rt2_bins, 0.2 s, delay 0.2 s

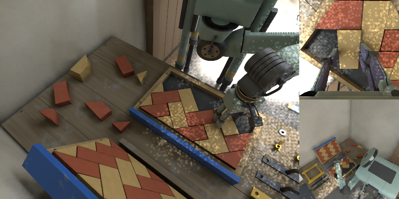R 509 138 911, 0 0 -100, 55 -83 0, 50. Base. Camera 860 20 1454, -48 -23 -84, -42 91 -1

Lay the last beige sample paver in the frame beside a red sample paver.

0 128 128 127 128 128 128 118 128 128 128
